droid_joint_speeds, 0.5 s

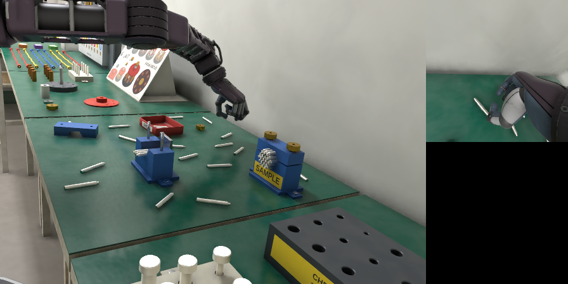R joints 99 44 -114 68 64 -73 100, 622 -370 50, 8 4 -100, 40 -92 0, 9, tips 14 24 90, 15 55 91, 6 36 62, -9 34 55, -18 32 50. Torso joints 552. Base. Camera -172 -927 312, 75 58 -32, 63 -77 11

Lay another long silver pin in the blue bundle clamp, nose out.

[-0.14, -0.14, -0.03, -0.22, 0.02, 0.14, 0.00, 0.88, 0.000, 0.000, 0.000, 0.000, 0.000, 0.000, 0.000, 0.000, 0.000, 0.000, 0.000, 0.000, 0.000, 0.000, 0.000, -0.001, 0.000, 0.000, 0.000]
